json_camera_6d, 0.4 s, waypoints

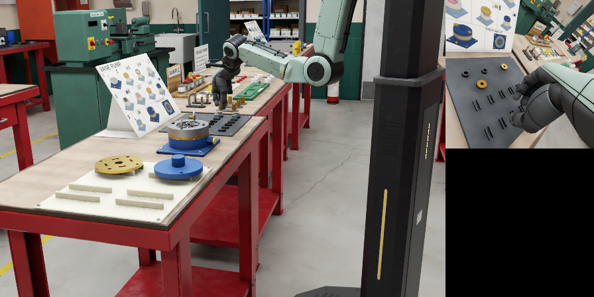R -6 -173 1842, 1 94 34, -27 -33 91, 27, tips 19 33 148, 31 79 150, 8 78 149, -13 48 79. Base. Camera 490, -2 -95 -30
{"arm": {"position": [-0.006, -0.173, 1.842], "rotation": [-0.964, 0.096, -0.248, -0.266, -0.330, 0.906], "gripper": 0.027, "thumb": [0.019, 0.033, 0.148], "index": [0.031, 0.079, 0.150], "middle": [0.008, 0.078, 0.149], "ring": [-0.013, 0.048, 0.079]}, "base": [0.000, 0.000, 0.000]}

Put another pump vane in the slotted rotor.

{"arm": {"position": [0.040, -0.169, 1.952], "rotation": [-0.971, -0.046, 0.235, 0.236, -0.354, 0.905], "gripper": 0.027, "thumb": [0.019, 0.033, 0.148], "index": [0.031, 0.078, 0.150], "middle": [0.008, 0.078, 0.149], "ring": [-0.013, 0.048, 0.080]}, "base": [0.000, 0.000, 0.000]}
